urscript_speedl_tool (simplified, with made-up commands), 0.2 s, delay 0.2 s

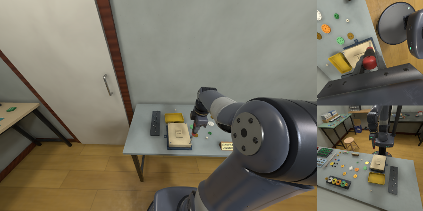R 210 483 381, 0 100 1, -9 1 -100, 31. Base. Camera 1505, 0 64 77, 100 0 0

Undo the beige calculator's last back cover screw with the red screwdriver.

speedl(in_tool([0.002, 0.002, 0.000, 0.02, -0.01, -2.19]), a=5)
rq_move(204)
set_base([0.000, 0.000, 0.00])
